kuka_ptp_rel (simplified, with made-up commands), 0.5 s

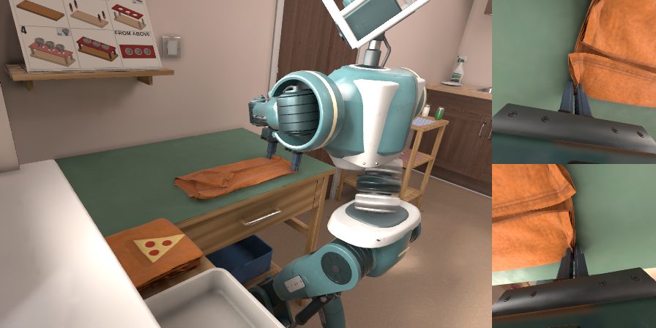R joints 64 47 -87 124 68 -81 79, 335 -134 16, 0 9 -100, -2 -100 -9, 4. L joints 74 -23 -91 36 74 -86 -121, 480 -139 15, 0 10 -100, 2 99 10, 5. Torso joints 351. Base. Camera -417 781 516, 69 -60 -39, -63 -77 7

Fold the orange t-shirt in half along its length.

R: PTP_REL {A1 0.96, A2 0.21, A3 0.73, A4 0.99, A5 1.29, A6 -1.36, A7 0.46}
R: GRIP(0.0)
L: PTP_REL {A1 0.92, A2 1.08, A3 0.80, A4 2.36, A5 0.32, A6 -0.99, A7 0.89}
L: GRIP(6.2)
